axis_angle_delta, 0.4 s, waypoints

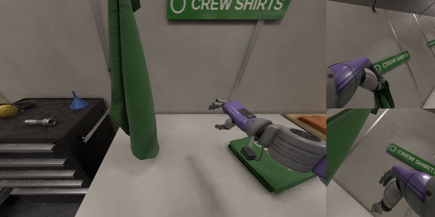R 502 -208 1133, 68 19 -71, 68 19 71, 60, tips 15 9 125, 21 85 126, 4 84 126, -13 85 121. L 536 91 1585, 43 -52 -74, -72 30 -63, 0, tips 13 -42 124, 22 -50 126, 1 -51 126, -13 -47 121. Base. Head 0 32. Camera 152 0 1390, 85 0 -53, 0 -100 0

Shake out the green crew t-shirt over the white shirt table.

right gripper: 6.1; thumb: 0.0 0.0 0.0; index: 0.0 0.1 0.0; middle: 0.0 0.0 0.0
left position: -2.3 -1.5 0.4; rotation: 0.35 -0.45 -0.82 13.4; thumb: 0.6 -3.4 -1.9; index: -0.4 2.2 -1.1; middle: 0.3 1.1 -0.6
base: 0.0 0.0 0.0
head: 0.0 0.1
